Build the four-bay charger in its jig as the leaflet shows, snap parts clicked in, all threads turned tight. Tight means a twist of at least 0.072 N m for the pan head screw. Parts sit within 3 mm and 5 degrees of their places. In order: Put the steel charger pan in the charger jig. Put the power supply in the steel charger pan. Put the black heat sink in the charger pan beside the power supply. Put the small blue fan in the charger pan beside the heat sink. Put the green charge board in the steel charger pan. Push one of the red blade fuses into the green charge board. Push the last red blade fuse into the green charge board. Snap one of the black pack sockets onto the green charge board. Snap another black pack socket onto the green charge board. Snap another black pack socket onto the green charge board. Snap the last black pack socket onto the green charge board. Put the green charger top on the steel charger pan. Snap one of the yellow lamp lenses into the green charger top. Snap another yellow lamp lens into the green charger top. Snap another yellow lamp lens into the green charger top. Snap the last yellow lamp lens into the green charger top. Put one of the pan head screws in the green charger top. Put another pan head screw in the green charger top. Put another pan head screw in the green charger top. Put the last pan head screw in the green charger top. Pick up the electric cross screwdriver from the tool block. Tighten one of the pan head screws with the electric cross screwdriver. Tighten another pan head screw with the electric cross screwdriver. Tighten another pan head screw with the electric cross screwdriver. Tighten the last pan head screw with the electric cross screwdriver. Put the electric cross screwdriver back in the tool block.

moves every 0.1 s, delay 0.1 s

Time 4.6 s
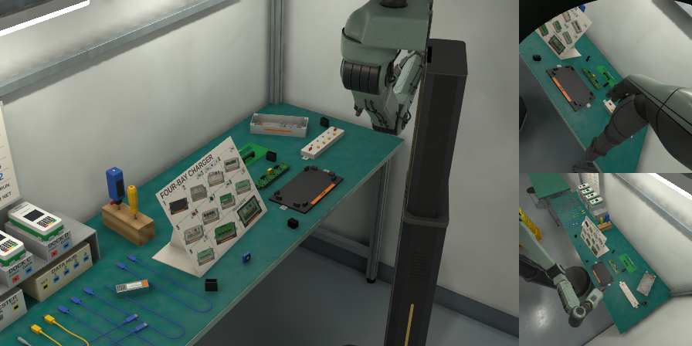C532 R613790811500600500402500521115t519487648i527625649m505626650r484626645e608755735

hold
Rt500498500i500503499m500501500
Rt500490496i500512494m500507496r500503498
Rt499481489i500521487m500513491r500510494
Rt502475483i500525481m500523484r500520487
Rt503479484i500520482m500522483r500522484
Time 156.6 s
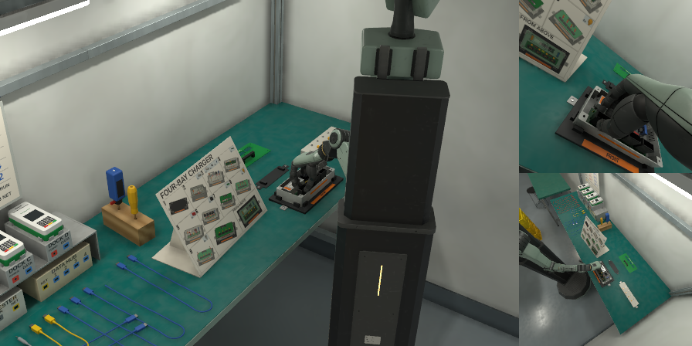C532 R545844772495600499418496557015t519540648i530573650m508574650r487552567e600809679

Rt500499500i500500499m500501500
Rt500494500i499504499m500504499r500500501
R500500500t500492500i500506499m500506499r500498505
Rt500491501m500505500r500499506
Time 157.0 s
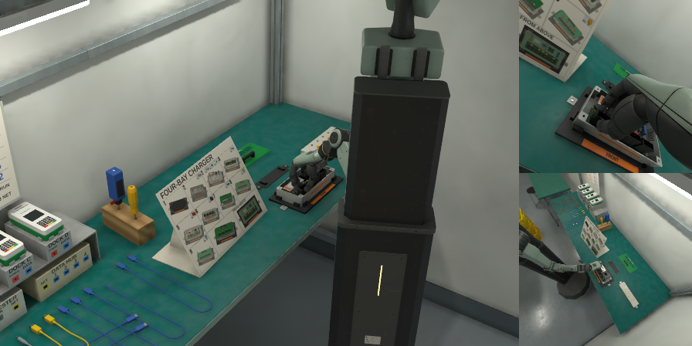C532 R545844772495600499418496558018t519539648i530576649m508577649r487552568e600809679

R500499499t500491501i501502500m500501500r500499506
R501496499t500492502i501500501m500499501r500499506
R501492499t500492502r500498505
R501489500t500493502r500498505
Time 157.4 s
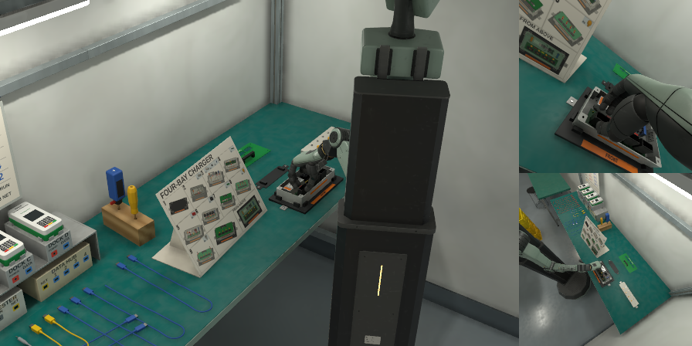C532 R545842772495600499418496558026t519534648i531579650m508579650r487550576e599809680

R500489500t500497501
R500494500t500503500
R500498500
Rt500504499
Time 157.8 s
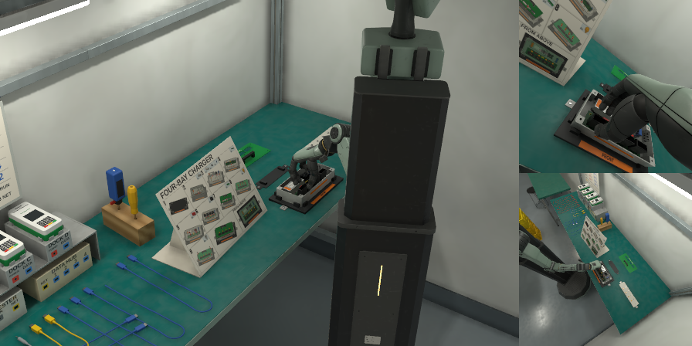C532 R545839772495600499418496558029t519530649i531579650m508579650r487548580e599809681

hold
hold
Rt500496501i500507501m500496497
Rt500481503i497522503m498482483
Rt500467502i493535501m499473460
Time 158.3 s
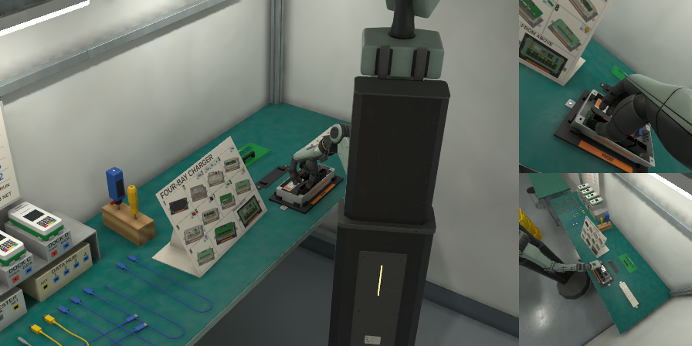C532 R545839772495600499418496558033t519528650i530587652m507572645r487548580e599809681

Rt501464499i494535498m500478452
Rt500471496i493525495m501491462
Rt500483496i494512496m501499482
Ri496505498m501500494
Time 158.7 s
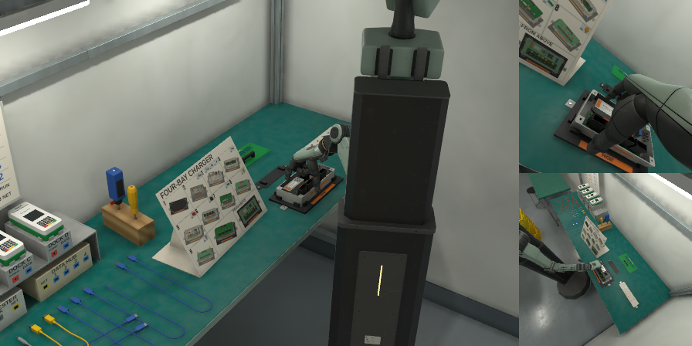C532 R545839772495600499418496558078t519490648i522624649m507551595r487548580e599809681

Rm500501495
hold
hold
R493492500500503500500t500509502i500491502
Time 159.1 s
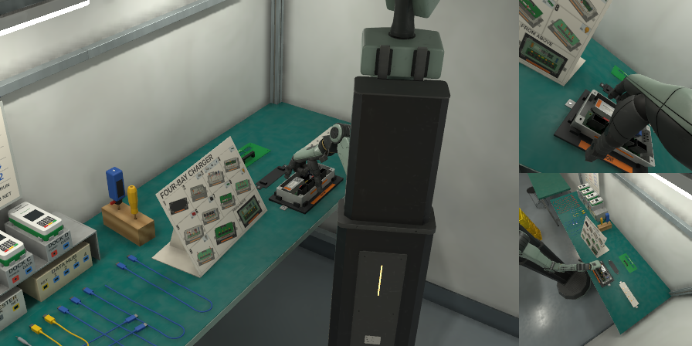C532 R545839772495600499418496558083t519487647i520625648m508552590r487548580e599809681

R485486500500507499500t500510502i500490502
R474488499500512499500t500509501i500491501
R464494499499517499500t500505500i500495500
R460497499499520500500t500503500i500496500
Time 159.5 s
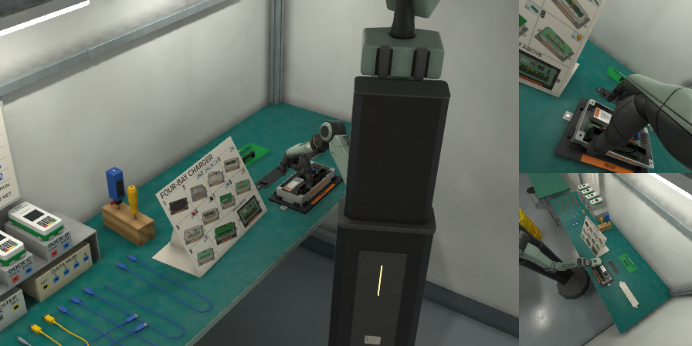C532 R534834771497600499430498571067t520497649i520614650m507552590r487548580e598809683

R459498498500520500500t500501500i500498500
R458499498500520500500
R462499498500518500500t500501500i500499500
R470499499500514500500t500509501i500491501m500500498r500500498
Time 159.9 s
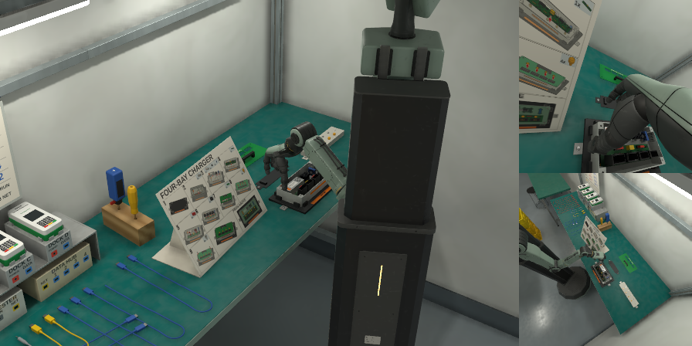C532 R516834771497600499454499589064t520499649i520612650m507552590r487548580e592809690

R482499499500509500500t500516501i500483501m501499496r500500496
Rt500500499i500502500m501500500r500500501
R500500500t500495499m500500501r500500502
hold
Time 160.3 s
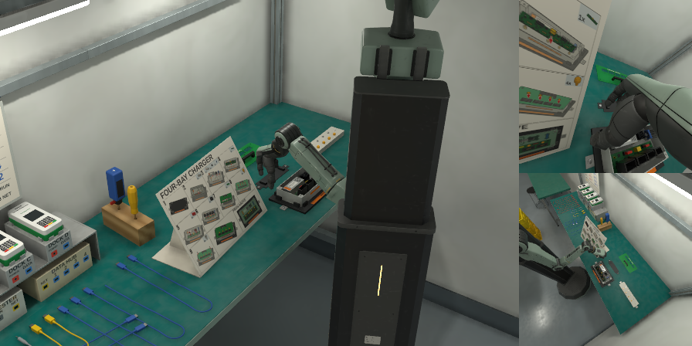C532 R512834770498600500462499592057t520504649i520608651m508552589r487548579e589809692

hold
hold
B501500499
B508500496
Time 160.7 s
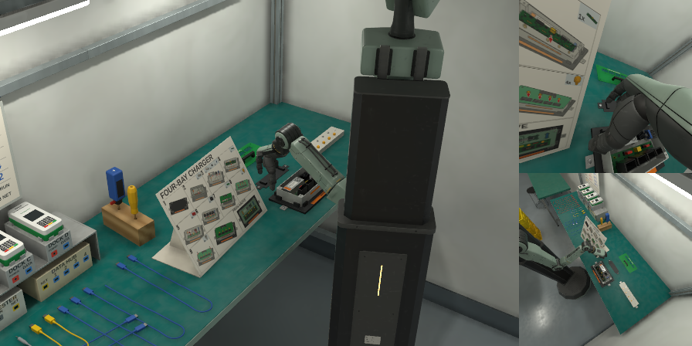C532 R512834771497600500462499592062t520501649i520612650m508552589r487548580e589809692

B520500490
B532500483
B542499478
R501501503 B549499474
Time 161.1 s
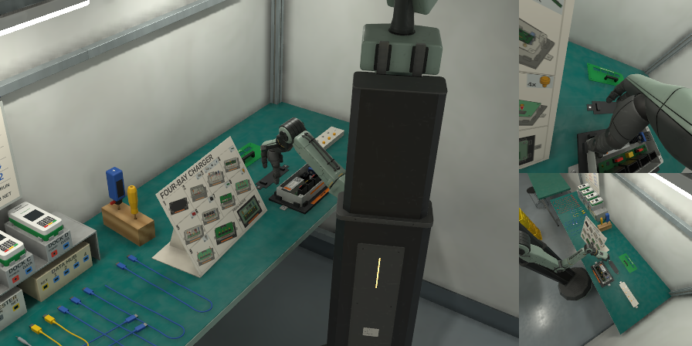C532 R519834787498600500466499594062t520501649i520612650m508552589r487548580e592809705

B553499473
B554499472
B552499473
B548499475
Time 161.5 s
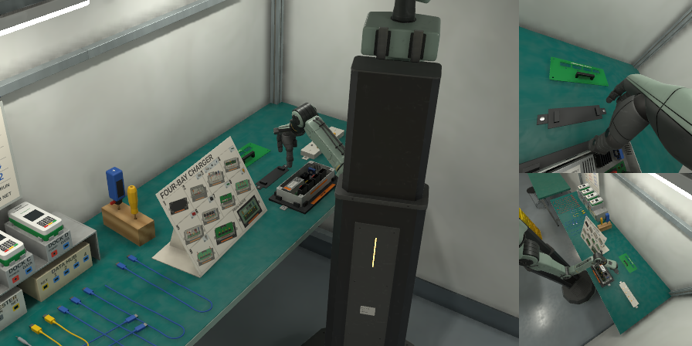C532 R533834816497600500474499597062t520501649i520612650m508552589r487548580e600809728

B540499479
B530499484
B518500491
hold
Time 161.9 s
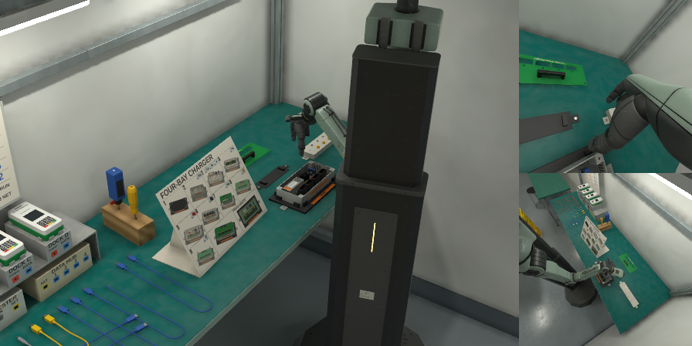C532 R543834834497600500479500598062t520501649i520612650m508552589r487548580e605809741

hold
hold
hold
hold
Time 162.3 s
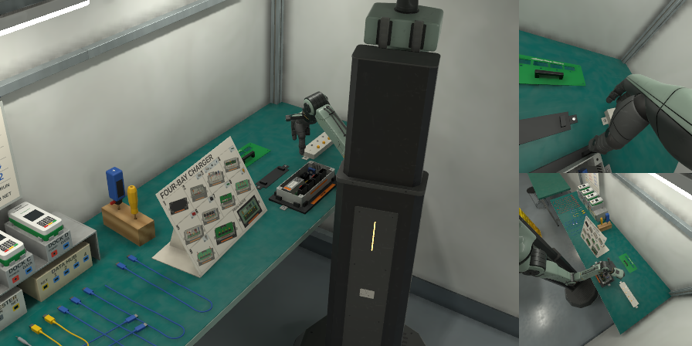C532 R543834833497600500479499598062t520501649i520612650m508552589r487548580e605809741

R490500502500505500500
R476500503500512500500
R461500505499519499500
R450500508499524499500
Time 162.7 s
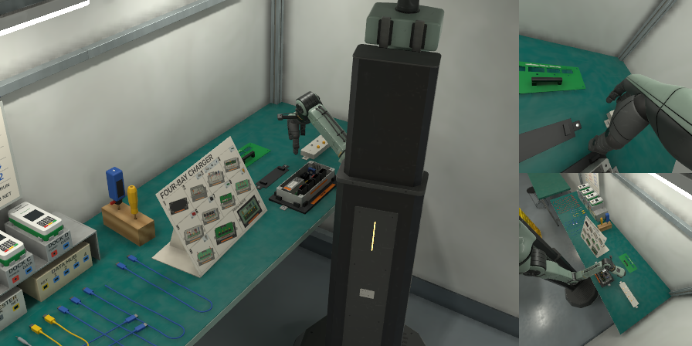C532 R534834834498600500496500600062t520501649i520612650m508552589r487548580e597807747

R448499508500525499500
R451499507500524499500
R457500505500521499500
R463502504500518500500
